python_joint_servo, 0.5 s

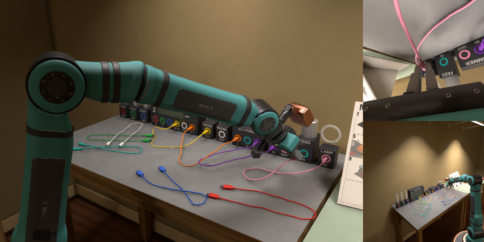R joints 12 7 104 13 24 -17, 852 -155 81, 70 -6 -71, 8 100 -1, 10. Camera 23 -783 561, 50 80 -34, 84 -54 -3
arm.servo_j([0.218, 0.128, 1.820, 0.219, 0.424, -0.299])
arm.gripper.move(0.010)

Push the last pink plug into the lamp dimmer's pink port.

arm.servo_j([0.152, 0.216, 1.767, 0.702, 0.551, -0.994])
arm.gripper.move(0.000)
